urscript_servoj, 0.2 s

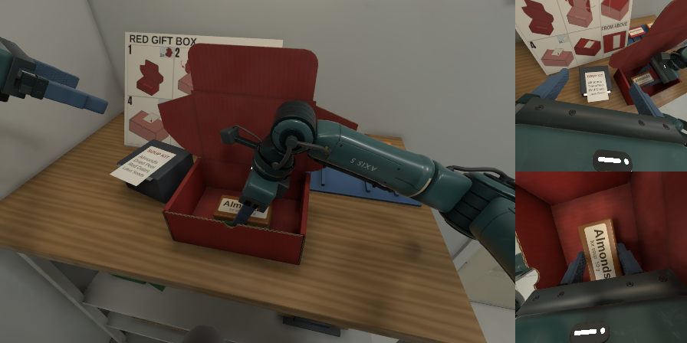R joints 63 34 -61 111 -108 86 2, 443 -53 33, 15 36 -92, 92 -40 0, 57. L joints 60 19 -2 99 63 -112 161, 538 183 251, 46 -61 -64, -82 -57 -4, 110. Torso joints 319. Base. Camera 113 -16 406, 75 -15 -64, -19 -98 0
servoj([1.1005, 0.5886, -1.0718, 1.9447, -1.8815, 1.5097, 0.0416]) # right
rq_move(123) # right
servoj([1.0438, 0.3330, -0.0351, 1.7365, 1.0940, -1.9503, 2.8176]) # left
rq_move(0) # left
set_torso([0.319])
set_base([0.000, 0.000, 0.0000])

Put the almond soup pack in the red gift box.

servoj([1.0984, 0.5889, -1.0733, 1.9433, -1.8825, 1.5077, 0.0393]) # right
rq_move(88) # right
